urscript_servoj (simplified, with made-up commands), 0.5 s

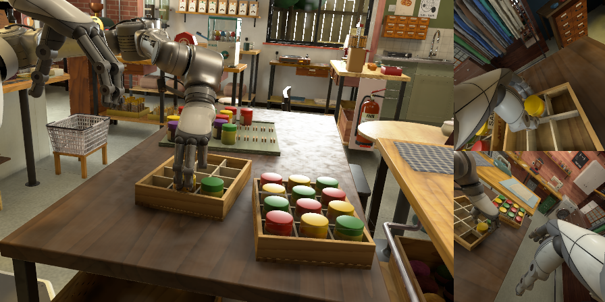R joints 76 73 -35 97 -104 94 -142, 616 -293 253, 0 0 -100, 100 0 0, 104, tips 9 -10 133, 25 112 135, 6 113 135, -11 113 131. L joints 96 24 -81 65 115 -53 -25, 732 -111 66, 0 0 -100, -20 98 0, 52, tips 13 -16 134, 26 -85 136, 7 -83 135, -11 -45 65. Torso joints 579. Base. Camera 938 -800 365, -17 93 -32, 98 20 6
right: servoj([1.3190, 1.2700, -0.6050, 1.6982, -1.8095, 1.6451, -2.4848])
right: rq_move(0)
right: set_thumb([0.009, -0.010, 0.133])
right: set_index([0.025, 0.112, 0.135])
right: set_middle([0.006, 0.113, 0.135])
right: set_ring([-0.011, 0.113, 0.131])
left: servoj([1.6823, 0.4249, -1.4050, 1.1305, 2.0095, -0.9215, -0.4359])
left: rq_move(128)
left: set_thumb([0.013, -0.016, 0.134])
left: set_index([0.026, -0.085, 0.136])
left: set_middle([0.007, -0.083, 0.135])
left: set_ring([-0.011, -0.045, 0.065])
set_torso([0.579])
set_base([0.000, 0.000, 0.0000])

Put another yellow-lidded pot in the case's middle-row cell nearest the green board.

left: servoj([1.6951, 0.4331, -1.3935, 1.1329, 2.0129, -0.9390, -0.4303])
left: rq_move(126)
left: set_index([0.026, -0.084, 0.136])
left: set_middle([0.007, -0.085, 0.135])
left: set_ring([-0.011, -0.044, 0.070])
set_base([0.000, 0.000, 0.0001])
